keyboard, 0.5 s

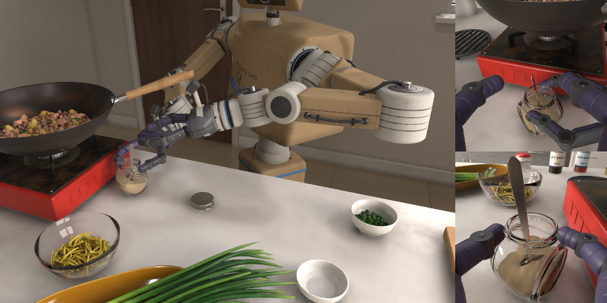R -220 446 747, -37 14 -92, -93 0 37, 45, tips 0 -31 146, 0 31 146. L -168 359 730, -96 27 4, 4 0 100, 50, tips 0 34 146, 0 -33 146. Camera 514, 0 48 88, 100 0 0

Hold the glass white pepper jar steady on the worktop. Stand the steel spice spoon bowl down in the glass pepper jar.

R> d2 w3 z31 thumb 0 -15 0 index 0 14 0 L> d18 r23 s15
